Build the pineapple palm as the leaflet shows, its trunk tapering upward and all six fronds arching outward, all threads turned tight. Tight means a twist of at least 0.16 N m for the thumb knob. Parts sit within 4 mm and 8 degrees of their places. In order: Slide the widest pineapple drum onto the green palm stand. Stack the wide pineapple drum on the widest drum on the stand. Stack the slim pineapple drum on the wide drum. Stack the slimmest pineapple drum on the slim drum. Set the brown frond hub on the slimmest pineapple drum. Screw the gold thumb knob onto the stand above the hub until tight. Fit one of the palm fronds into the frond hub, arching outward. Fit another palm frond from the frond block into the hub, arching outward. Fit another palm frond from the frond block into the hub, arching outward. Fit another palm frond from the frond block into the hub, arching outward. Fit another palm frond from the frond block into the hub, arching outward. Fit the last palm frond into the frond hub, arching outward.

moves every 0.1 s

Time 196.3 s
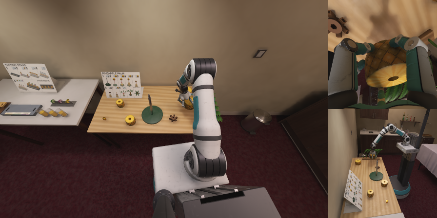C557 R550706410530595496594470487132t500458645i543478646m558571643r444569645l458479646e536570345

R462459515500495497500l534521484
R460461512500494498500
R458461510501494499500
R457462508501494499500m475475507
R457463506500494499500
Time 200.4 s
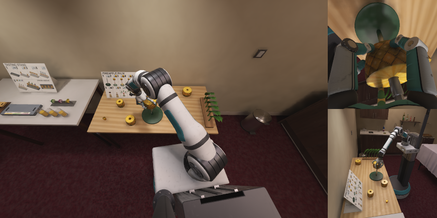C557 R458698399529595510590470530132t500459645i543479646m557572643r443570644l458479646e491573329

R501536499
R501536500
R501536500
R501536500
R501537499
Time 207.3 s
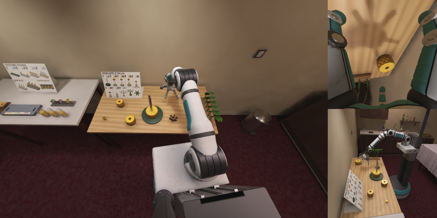C557 R522711449516594531563466569158t500394636i600468636m562586636r438585636l400468637e524588351

R555510485495497499500
R551505481493499500500
R544498477490502501500
R530491479490503502500
R514486484492503503500
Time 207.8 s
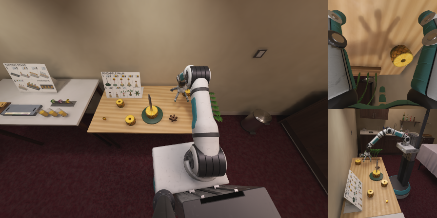C557 R543711439514598517565478573158t500394636i600468636m562586636r438585636l400468637e537584351

R503488490495503502500
R500494496497502501500
hold
hold
hold
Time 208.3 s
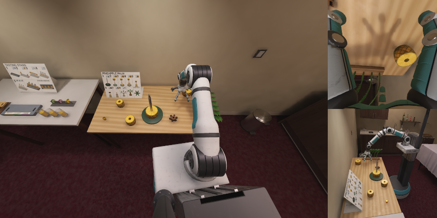C557 R544709438513598513567482572158t500394636i600468636m562586636r438585636l400468637e538582351

B502501499
B509502495
R500499500 B518505490
B527507485
B534509481
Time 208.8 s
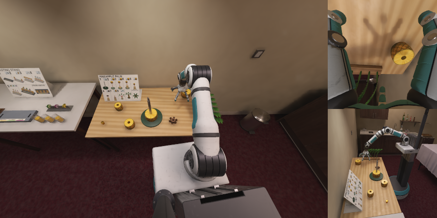C556 R543709438513598513566482573158t500394636i600468636m562586636r438585636l400468637e538583350

B539510479
B541511477
B541511476
B540510477
B536509480
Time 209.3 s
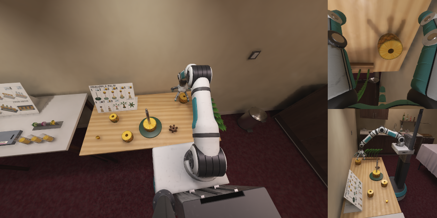C557 R544709438513598513566482573158t500394636i600468636m562586636r438585636l400468637e538582348

B529508483
B521506488
B513503493
hold
hold
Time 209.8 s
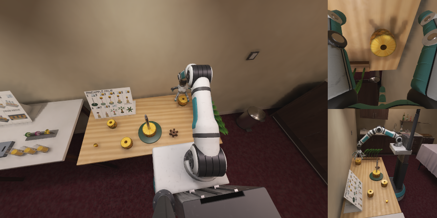C557 R544709437513598513567482573158t500394636i600468636m562586636r438585636l400468637e538581350

hold
hold
hold
R500508500
R500517500500500501500
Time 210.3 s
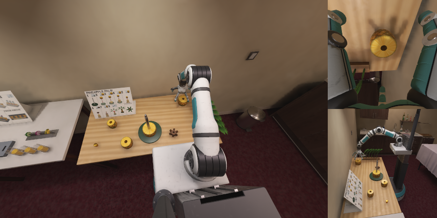C557 R544711438512598513567482573158t500394636i600468636m562586636r438585636l400468637e538583351

R500524500
R500527500
R500529499
R500527499
R501521499
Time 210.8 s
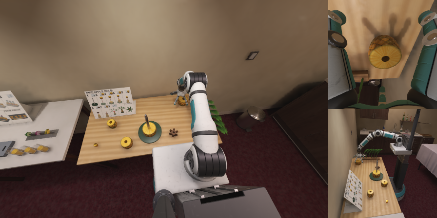C557 R543726438512599512567483573158t500394636i600468636m562586636r438585636l400468637e538595354

R501514498
R501507499
hold
hold
hold
R503506496
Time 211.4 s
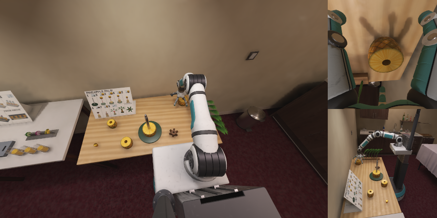C557 R543730438512598513567483573158t500394636i600468636m562586636r438585636l400468637e538598355

R506514494
R505518495
R502518498
R501518498
R501515499
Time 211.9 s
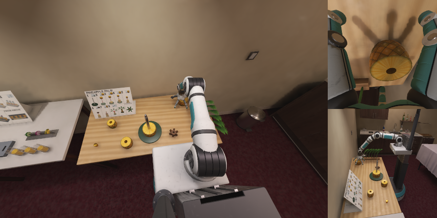C557 R545739436512599512567483573158t500394636i600468636m562586636r438585636l400468637e539605356

R501508499
hold
hold
hold
R500499500501500500500t500501501m499499501r500500501l501500501
R500500500t500504504i497501503m497496504r502497504l504501504
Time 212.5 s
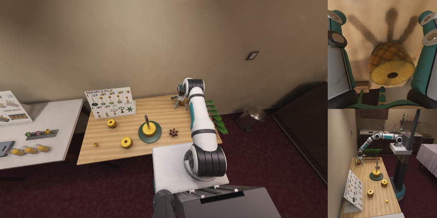C557 R545741437512598513567482572158t500395636i600468636m562586636r438586636l400468637e539607356

Rt500507506i494502506m495494506r504494506l508502506
R501500499501500499500t500510507i491503507m494492507r506491507l510503507
Rt500511506i489503507m493491507r507490507l511504507
Rt500511505i488504506m493490506r507490506l511504505
R500499500501500500500t500509503i488504504m493490503r507490503l512504503
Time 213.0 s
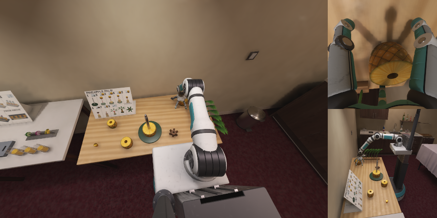C557 R545742437513598514566481572158t500408645i589471645m554575645r445575645l412472646e538607356

Rt500506501i489504502m493491501r507490501l511503501
R500500499501500499500t500504500i490503500m502502499r507491500l510503500
Rt500503500i491503500r500502501l509503500
R500500498501500499500t500505500i491503500r499504501l509503500
R500500499501500499500t500507500i490503500l510503500
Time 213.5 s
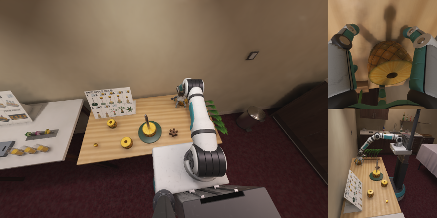C557 R545742437514598516566479572158t500417647i572477647m554574645r449570647l429477647e538607356

R500500499501500499500t500509500i490503500m501502499l511503500
R501500499502500499500t500509500i489503500l511504500
Rt500507500i489504500l511504500
R501500499501500499500t500506500i489504500l511504500
R500500500501500499500t500505500i489504500m501501500l511503500
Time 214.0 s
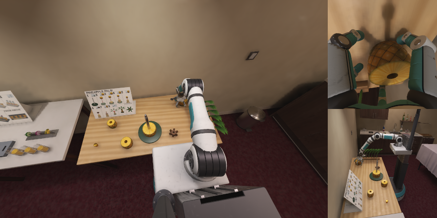C557 R545743437516597518566476571152t500430647i556482647m555576644r448571647l445482647e537607356

R500500499501500499500t500505500i489503500l511503500
R501500499501500499500t500505500i489503500m500501500l511504500
R501500499502500499500t500505500i489504500l511504500
R500500499502500498500t500505500i492503500l512504500
R501500499t500505500i501500500l500500499
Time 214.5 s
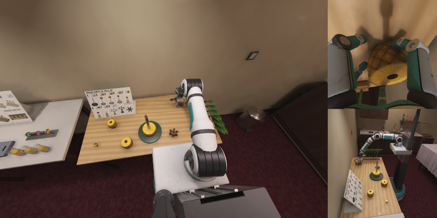C557 R545743437518596520565473571148t500437647i545485647m556577644r448571647l457486648e536606356

R501501500501500499500t500505500l499500499
R501501500502500499500t500505500
R501501500502500499500t500504500
R501501500502500498500t500503500
Rt500503500
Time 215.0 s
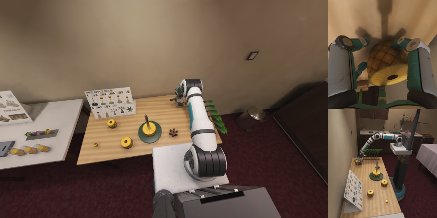C557 R545744437521595523565469570143t500444647i547484647m556577644r448571647l455485647e536607356

R501501499502500499500
R501501499502500498500
Rt500504500
R501500500501500499500t500507500
R501500500t500510500
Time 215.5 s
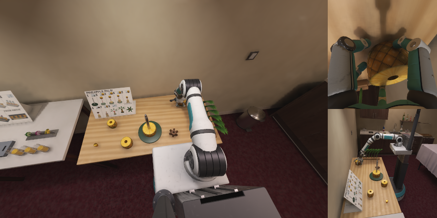C557 R545744437523594525564466569140t500449647i547484647m556577644r448571647l455485647e535607356

Rt500511500
Rt500511500
Rt500511500
Rt500511500
Rt500502499i498501499m498497501r501499500l502501499
